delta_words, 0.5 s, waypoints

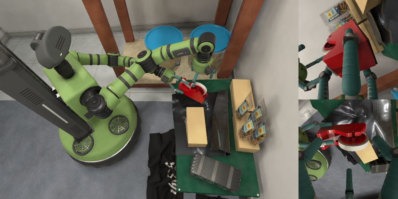R 169 713 536, -1 100 1, 100 1 -8, 102. L 112 815 561, 81 19 -56, -15 98 11, 66. Camera 984, -10 85 51, 99 12 0

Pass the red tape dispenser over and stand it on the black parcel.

R down 75 near 3 tipaway 3 tipleft 4 L left 1 up 2 tipright 1 close 20
